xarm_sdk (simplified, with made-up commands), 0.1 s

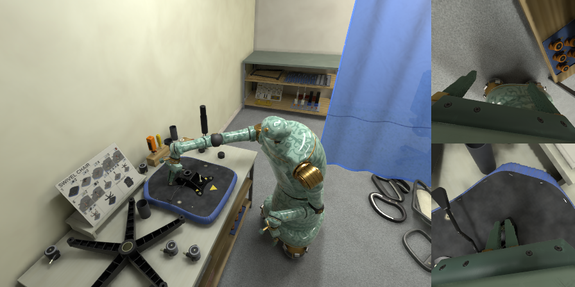R 853 -199 756, 38 14 -92, 41 -91 3, 10. L 365 195 429, -1 -15 -99, -8 -98 15, 110. Base. Camera 940 914 1745, -28 -78 -57, -93 37 -5
right.set_servo_cartesian([852.7, -198.6, 755.6, 178.2, -23.7, 25.1])
right.set_gripper_position(75)
left.set_servo_cartesian([364.9, 195.0, 428.6, 171.2, -0.1, -4.7])
left.set_gripper_position(850)
base.move(0.0, 0.0, 0.0)

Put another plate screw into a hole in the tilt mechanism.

right.set_servo_cartesian([853.4, -201.1, 753.3, 178.0, -24.0, 25.2])
right.set_gripper_position(60)
left.set_servo_cartesian([364.9, 195.0, 428.3, 171.1, -0.1, -4.7])
base.move(0.0, -0.1, 0.0)
